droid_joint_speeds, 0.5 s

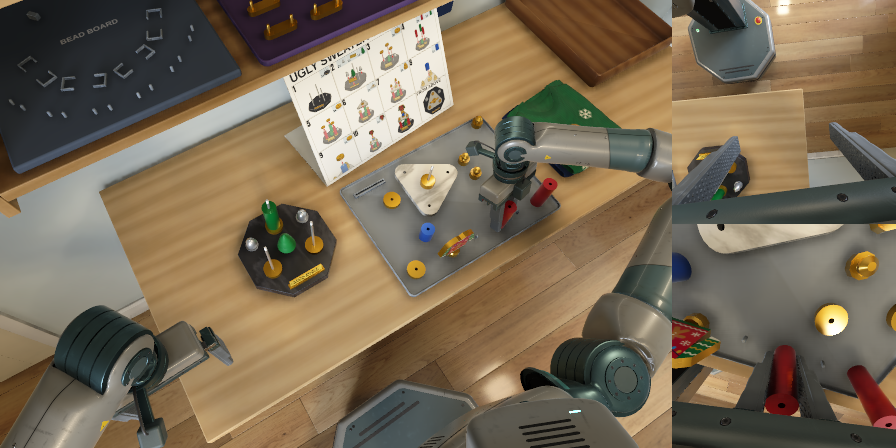R joints 107 74 -108 123 -77 98 39, 402 -426 36, -25 -3 -97, 15 -99 0, 30. L joints 151 54 -115 119 -48 98 -120, 405 297 312, 0 0 -100, 0 100 0, 128. Torso joints 557. Base. Camera 204 151 1054, 36 -22 -91, -55 -84 -1

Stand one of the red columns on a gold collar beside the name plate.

[0.21, -0.30, 0.11, 0.01, 0.22, 0.19, -0.31, 1.00, 0.00, 0.00, 0.00, 0.00, 0.00, 0.00, 0.00, 0.00, -0.001, 0.000, 0.000, 0.000]
